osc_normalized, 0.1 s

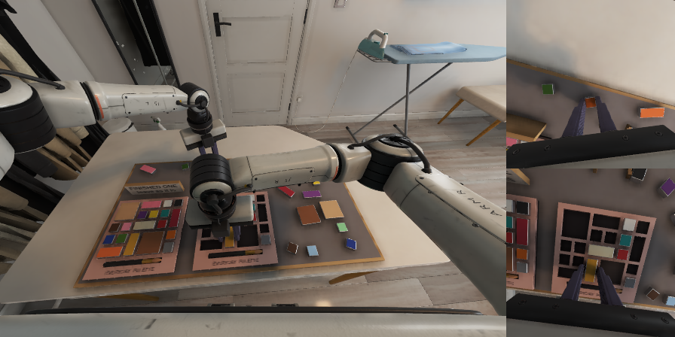R 303 66 835, 0 0 -100, 8 -100 0, 32. L 566 152 830, 0 0 -100, 48 -88 0, 24. Base. Head 0 50. Camera 147 0 1303, 64 0 -77, 0 -100 0

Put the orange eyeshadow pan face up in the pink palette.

[0.000, 0.000, 0.009, 0.000, 0.000, 0.000, 0.39, 0.000, 0.000, 0.000, 0.000, 0.000, 0.000, 0.72, 0.000, 0.000, 0.000, 0.000, 0.000]
